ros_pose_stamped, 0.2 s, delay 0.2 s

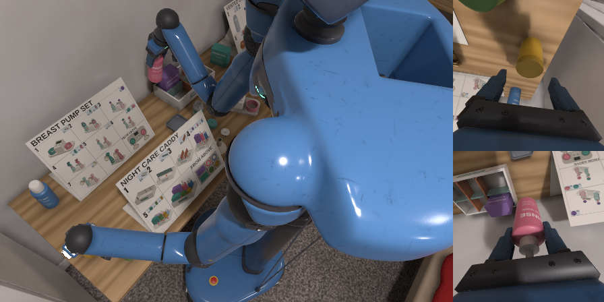R 452 -484 330, 32 -20 -93, 50 86 -2, 56. L 561 189 120, 35 -20 -91, 50 87 0, 84. Base. Camera 162 433 1131, -3 -55 -83, -99 -10 10
right_pose: {position: {x: 0.4520, y: -0.4837, z: 0.3303}, orientation: {x: 0.254, y: 0.948, z: -0.058, w: 0.182}}
right_gripper: {position: 0.0562}
left_pose: {position: {x: 0.5609, y: 0.1893, z: 0.1196}, orientation: {x: 0.253, y: 0.945, z: -0.053, w: 0.201}}
left_gripper: {position: 0.0840}
base: {forward: 0.0000, left: 0.0000, turn_left: 0.000}

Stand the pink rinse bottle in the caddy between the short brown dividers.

right_pose: {position: {x: 0.4276, y: -0.5864, z: 0.3314}, orientation: {x: 0.255, y: 0.953, z: -0.061, w: 0.152}}
right_gripper: {position: 0.0502}
left_pose: {position: {x: 0.5611, y: 0.1893, z: 0.1195}, orientation: {x: 0.253, y: 0.945, z: -0.053, w: 0.201}}
base: {forward: -0.0001, left: -0.0001, turn_left: 0.000}
